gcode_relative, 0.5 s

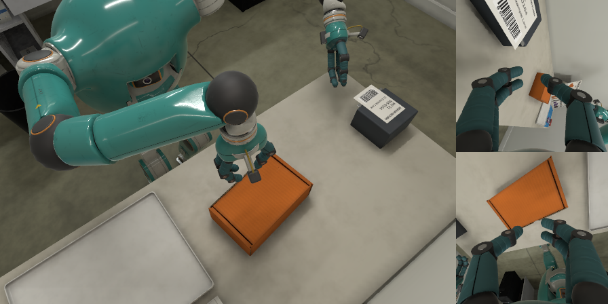R 585 -30 214, 1 10 -99, -36 -93 -10, 28, tips 0 -23 145, 12 22 147, -12 22 146. L 515 370 125, 72 -50 -48, 34 -35 87, 28, tips 0 23 146, 12 -22 147, -12 -22 147. Base. Camera 814 -232 794, -42 29 -86, 64 77 -5

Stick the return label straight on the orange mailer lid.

T1 G91 G1 X15.7 Y-10.8 Z25.7 A0.0 B-2.8 C19.8 S28.2
T2 G91 G1 X-9.9 Y50.0 Z-8.8 A-12.5 B-1.1 C12.5 S27.6
